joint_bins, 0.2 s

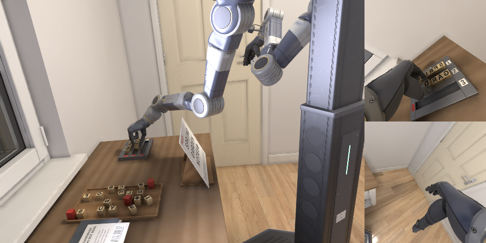R joints -66 50 72 128 -37 -97 -36, 422 -165 335, 0 0 -100, 100 0 0, 96, tips 15 -12 123, 21 106 124, 4 106 125, -13 107 122, -28 104 102. L joints 21 25 -10 52 -39 -53 69, 554 440 44, 7 14 -99, -46 -88 -15, 7, tips 15 -31 124, 16 -61 125, 7 -45 63, -10 -42 56, -22 -42 51. Torso joints 688. Base. Camera -587 724 550, 85 -40 -34, -46 -88 -10

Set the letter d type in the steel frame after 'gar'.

128 128 128 128 128 128 128 255 128 128 128 128 128 128 128 128 128 128 128 128 128 128 128 129 131 130 126 138 127 120 0 128 128 128 128 128 128 128 128 128 128 128 128 128 128 128 128 128 128 128
